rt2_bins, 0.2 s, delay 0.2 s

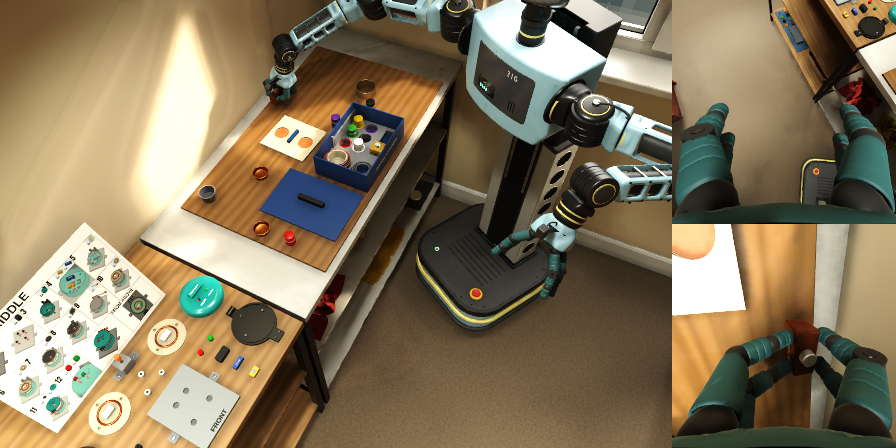R 473 -631 61, 11 -22 -97, 42 -87 25, 22, tips 19 3 125, 19 41 131, -19 40 131, -19 2 125. L 403 416 312, 61 5 -79, 9 -100 0, 112, tips 19 66 131, 19 -66 131, -19 -66 131, -19 66 131. Base. Camera 967 735 1316, -24 -52 -82, -85 51 -7

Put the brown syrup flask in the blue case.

0 126 132 146 127 126 98 240 128 128 128 128 128 128 128 128 128 128 128 128 128 128 128 128 128 128 0 128 128 128 128 128 128 128 128 128 128 128 128 128 128 128
